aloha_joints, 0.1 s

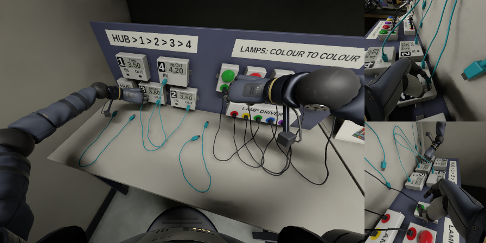R joints 103 70 -82 140 67 -57 -12, 468 -181 1061, 72 -19 -67, 26 97 0, 17, tips 15 24 124, 15 70 126, 6 43 74, -10 40 66, -22 39 60. L joints 71 49 -76 72 130 -46 -122, 683 215 883, 70 -24 -67, 27 96 -6, 4, tips 15 -32 124, 17 -57 125, 7 -45 63, -10 -43 56, -22 -42 51. Torso joints 612. Base. Head 0 48. Camera 126 0 1322, 67 0 -74, 0 -100 0
[1.244, 0.847, -1.326, 1.255, 2.264, -0.803, -2.135, 0.04, 0.015, -0.032, 0.124, 0.017, -0.057, 0.125, 0.007, -0.045, 0.063, -0.010, -0.043, 0.056, -0.022, -0.042, 0.051, 1.798, 1.229, -1.435, 2.435, 1.174, -0.994, -0.204, 0.18, 0.015, 0.024, 0.124, 0.015, 0.070, 0.126, 0.006, 0.043, 0.074, -0.010, 0.040, 0.066, -0.022, 0.039, 0.060, 0.612, 0.000, 0.000, 0.000, 0.001, 0.838]

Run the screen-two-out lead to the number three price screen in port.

[1.247, 0.804, -1.316, 1.182, 2.267, -0.821, -2.160, 0.00, 0.019, -0.067, 0.107, 0.023, -0.022, 0.105, 0.007, -0.045, 0.063, -0.010, -0.044, 0.055, -0.022, -0.042, 0.051, 1.792, 1.226, -1.439, 2.424, 1.173, -0.987, -0.210, 0.18, 0.015, 0.024, 0.124, 0.015, 0.070, 0.126, 0.006, 0.043, 0.074, -0.010, 0.041, 0.066, -0.021, 0.039, 0.060, 0.612, 0.000, 0.000, 0.000, 0.000, 0.838]
